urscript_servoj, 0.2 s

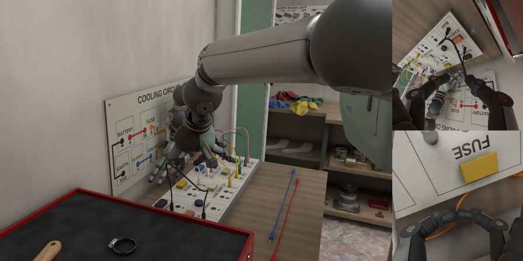R joints 95 36 -119 74 -58 13 75, 635 -280 31, 7 11 -99, 56 82 13, 0, tips 0 -9 130, 23 102 130, 0 5 133, -23 100 132. L joints 113 43 -110 113 -45 13 14, 542 55 238, 17 -52 -84, 89 44 -9, 24, tips 0 22 145, 23 -102 129, 0 -20 147, -23 -102 130. Torso joints 725. Base. Camera 463 770 544, 8 -95 -29, -100 -9 1
servoj([1.6559, 0.6361, -2.0852, 1.2938, -1.0083, 0.2252, 1.3070]) # right
rq_move(255) # right
set_thumb([0.000, -0.009, 0.130]) # right
set_index([0.023, 0.102, 0.130]) # right
set_middle([0.000, 0.005, 0.133]) # right
set_ring([-0.023, 0.100, 0.132]) # right
servoj([1.9749, 0.7557, -1.9227, 1.9768, -0.7936, 0.2303, 0.2508]) # left
rq_move(206) # left
set_thumb([0.000, 0.022, 0.145]) # left
set_index([0.023, -0.102, 0.129]) # left
set_middle([0.000, -0.020, 0.147]) # left
set_ring([-0.023, -0.102, 0.130]) # left
set_torso([0.725])
set_base([0.000, 0.000, 0.0000])

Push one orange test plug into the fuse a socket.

servoj([1.6816, 0.6434, -2.0756, 1.3092, -1.0362, 0.2328, 1.3097]) # right
set_thumb([0.000, -0.001, 0.124]) # right
set_index([0.023, 0.097, 0.134]) # right
set_middle([0.000, -0.011, 0.122]) # right
set_ring([-0.023, 0.095, 0.136]) # right
set_thumb([0.000, 0.021, 0.145]) # left
set_index([0.023, -0.101, 0.130]) # left
set_middle([0.000, -0.021, 0.146]) # left
set_ring([-0.023, -0.103, 0.130]) # left
set_base([0.000, 0.000, 0.0003])
